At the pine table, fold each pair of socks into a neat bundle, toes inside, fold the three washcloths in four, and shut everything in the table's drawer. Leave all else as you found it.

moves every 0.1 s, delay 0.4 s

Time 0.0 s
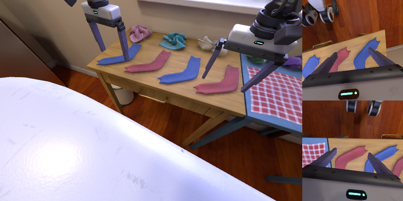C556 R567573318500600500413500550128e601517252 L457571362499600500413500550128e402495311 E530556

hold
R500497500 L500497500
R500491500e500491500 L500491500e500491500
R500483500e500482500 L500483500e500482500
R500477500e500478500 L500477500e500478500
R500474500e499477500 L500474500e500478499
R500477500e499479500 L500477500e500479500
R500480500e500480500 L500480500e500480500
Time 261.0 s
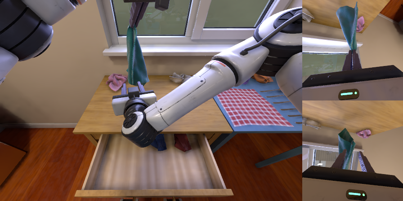C545 R478568342478526594403500477050e556515298 L481519373462565566413500450004e447506295 E500545

hold
hold
hold
hold
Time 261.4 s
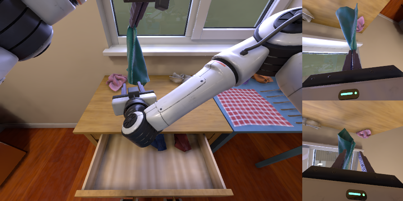C545 R478568342478526594403500477050e556515298 L481519373462565566413500450004e447506295 E500545

hold
hold
hold
R500500501
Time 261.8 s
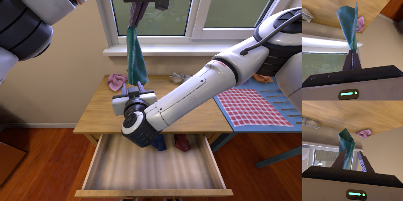C545 R478568342478526594403500477050e556515298 L481519373462565566413500450004e447506295 E500545

R499502506
R499504511500501500496
R498506515
R497507518500500500494
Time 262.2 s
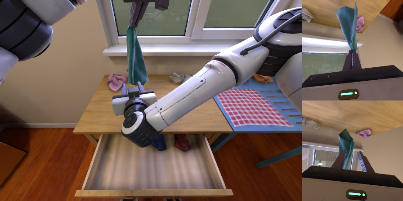C545 R478568342478526594403500477050e556515298 L481519373462565566413500450004e447506295 E500545

R498508519
R498508520
R497508520
R497507518500500500496
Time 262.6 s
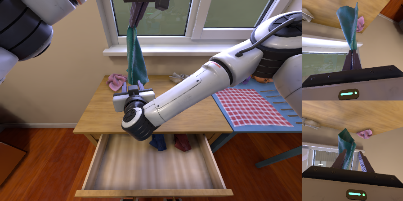C545 R477570348479526594402500478049e555516299 L481519373462565566413500450004e447506295 E500545

R498506515
R498505512
R499503507
hold
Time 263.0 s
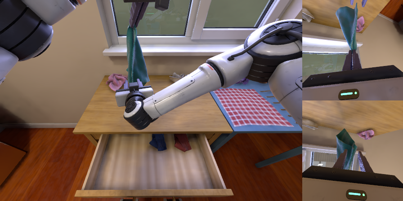C545 R476574357479526594402500478040e555519299 L481519373462565566413500450004e447506295 E500545

hold
R500500500500500500487
hold
hold
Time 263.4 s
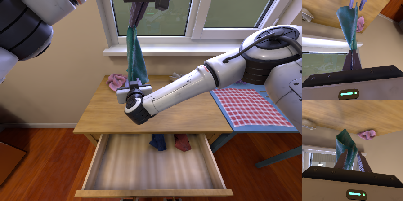C545 R476576361479526594402500478040e555521300 L481519373462565566413500450004e447506295 E500545

hold
hold
hold
R500499500500500500486
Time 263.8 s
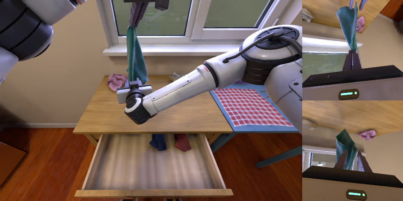C545 R476576361479526594402500478040e555521300 L481519373462565566413500450004e447506295 E500545

hold
hold
R500500500500500500487
hold
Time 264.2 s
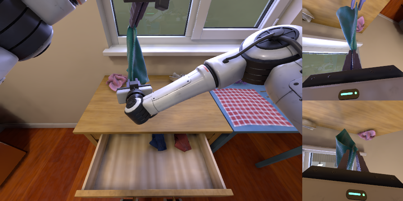C545 R476576361479526594402500478017e555521300 L481519373462565566413500450004e447506295 E500545

hold
hold
hold
hold
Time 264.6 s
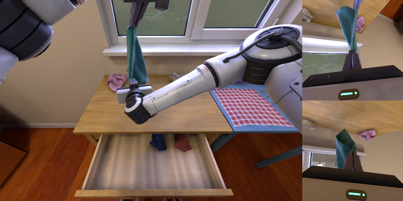C545 R476576361479526594402500478003e555520300 L481519373462565566413500450004e447506295 E500545

hold
R504499494499499499500 L500500500499500500500
R508498489499498498500 L500500500499501499500
R511497486498498497500 L500500499499502499500
R512497485498498497500 L499501498499502500500
R513496484498498496500 L499502498499502500500e492498499
R515496484498498496500 L499502497499503500500
R516494484498498496500 L498501496499503500500
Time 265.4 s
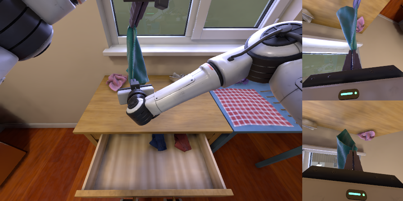C545 R477575359478527594403501477003e557519300 L481519373463566566413500451004e447506295 E500545

R517494483498498495500 L498502496499503499500
R518493484498498495500 L498503495499503500500
R519492485497497495500 L498504494499503500500
R520491486497497494500 L498504494499503500500
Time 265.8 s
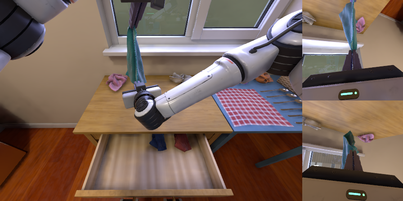C545 R483573352476531592404506473003e563514298 L481520373465566566411499454004e443505295 E500545

R521491487497497494500 L497504493498503499500e487499499
R521491490497497494500 L497505493498504499500e486496498
R522490492497497494500 L497505492498504500500e484497497
R524489494496496492500 L497506490498505500500e482496496
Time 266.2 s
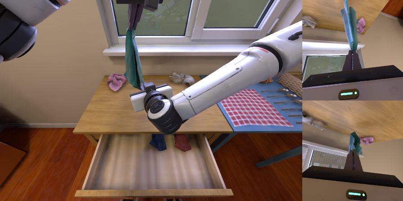C545 R491570344475536590406512469003e571507295 L480521370469567567409499459004e439506296 E500545

R525489495495495490500 L497507489498506499500e479495495
R526488494495494490500 L496508487497507499500e478499496
R526487495495494490500 L496510485497507499500e477499495
R525486496495494490500 L496511484497507499500e477498493
